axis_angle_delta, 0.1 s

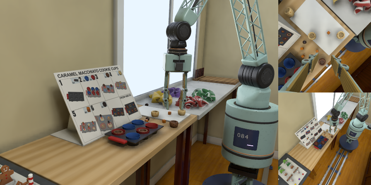R 478 -296 100, -1 -1 -100, -58 82 0, 55. Base. Camera 1518 131 397, -84 -50 -21, -52 85 2

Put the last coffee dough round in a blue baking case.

position: 3.0 1.5 -0.8; rotation: 0.54 -0.84 0.05 0.9
base: 0.0 0.0 0.0
